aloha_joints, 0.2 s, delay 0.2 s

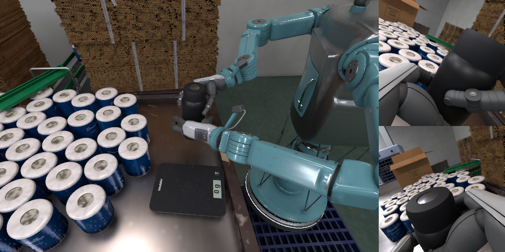R joints 94 -17 -95 74 -162 54 -29, 529 309 192, 16 86 -49, 98 -18 0, 67, tips 14 7 124, 21 88 125, 4 90 125. L joints 7 82 -17 114 129 -4 18, 528 304 139, 31 -86 -40, -94 -34 1, 96, tips 15 12 123, 21 -106 124, 4 -106 125. Torso joints 210. Camera 408 781 565, 20 -71 -68, -96 -28 1
[0.125, 1.425, -0.298, 1.984, 2.256, -0.075, 0.315, 1.00, 0.015, 0.012, 0.123, 0.021, -0.106, 0.124, 0.004, -0.106, 0.125, 1.636, -0.299, -1.665, 1.289, -2.836, 0.942, -0.515, 0.70, 0.014, 0.007, 0.124, 0.021, 0.088, 0.125, 0.004, 0.090, 0.125, 0.210]

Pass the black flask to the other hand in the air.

[0.169, 1.427, -0.349, 1.984, 2.241, -0.066, 0.329, 1.00, 0.015, 0.012, 0.123, 0.021, -0.106, 0.124, 0.004, -0.106, 0.125, 1.638, -0.296, -1.664, 1.294, -2.833, 0.945, -0.516, 0.55, 0.021, 0.050, 0.115, 0.021, 0.058, 0.121, 0.004, 0.074, 0.123, 0.211]
